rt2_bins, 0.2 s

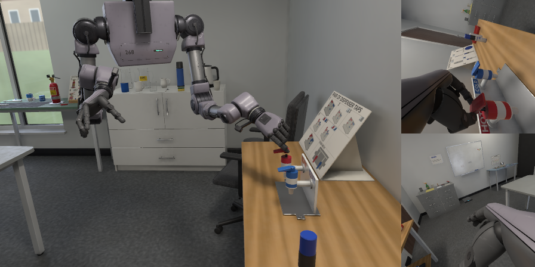R 456 -211 290, 68 29 -67, 38 -93 -2, 96, tips 15 -12 123, 26 105 124, 5 106 125, -16 106 122, -40 102 103. L 591 362 159, 35 60 -72, -93 31 -20, 5, tips 14 -32 124, 22 -59 126, 5 -45 63, -12 -43 56, -28 -40 51. Base. Camera 1399 -222 525, -90 31 -30, 34 94 -5

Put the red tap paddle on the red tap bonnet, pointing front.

0 128 128 128 128 128 128 0 128 128 128 128 128 128 128 128 128 128 128 128 128 128 128 128 129 128 124 127 132 255 128 128 128 128 128 128 128 128 128 128 128 128 128 128 128 128 128 128
